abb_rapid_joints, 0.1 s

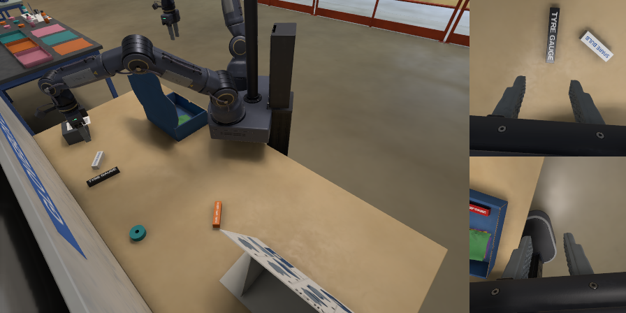R joints -12 14 -18 90 -16 75 8, 446 -306 1148, 0 0 -100, -17 -98 0, 38. L joints 23 42 7 56 -24 77 35, 565 440 1051, 0 -1 -100, 74 -67 0, 53. Torso joints 588. Base. Camera -198 1098 1675, 18 -69 -70, -98 -19 -6
T_ROB_R: MoveAbsJ [-11.9,14.4,-18.2,89.7,-16.0,75.2,8.2], vmax, fine, tool0;
T_ROB_R: g_MoveTo 37.7;
T_ROB_L: MoveAbsJ [23.1,41.7,7.4,56.3,-24.4,77.1,34.6], vmax, fine, tool0;
T_ROB_L: g_MoveTo 52.6;
Set_torso [587.5];
Set_base [0.0,0.0,0.0];

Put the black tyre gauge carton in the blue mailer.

T_ROB_L: MoveAbsJ [24.3,45.8,6.7,56.4,-24.6,72.3,34.3], vmax, fine, tool0;
T_ROB_L: g_MoveTo 49.6;
Set_base [0.1,0.1,0.0];
